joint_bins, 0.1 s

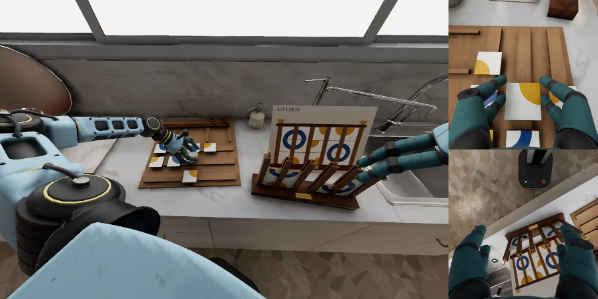R joints -37 135 68 110 -51 94 150, 380 -157 1306, 0 0 -100, 0 100 0, 112, tips 19 -66 131, 19 66 131, -19 66 131, -19 -66 131. L joints 53 94 -84 101 131 -42 12, 420 393 993, 35 -52 -78, -83 -56 0, 50, tips 18 33 131, 19 -33 131, -19 -36 132, -19 36 132. Torso joints 834. Base. Head 32 49. Camera 120 43 1531, 56 34 -75, 52 -85 0

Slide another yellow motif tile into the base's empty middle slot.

128 128 128 128 128 128 128 255 128 128 128 128 128 128 128 128 128 128 128 128 129 126 131 132 117 130 138 115 128 128 128 128 128 128 128 129 128 128 128 128 128 128 128 128 128 128
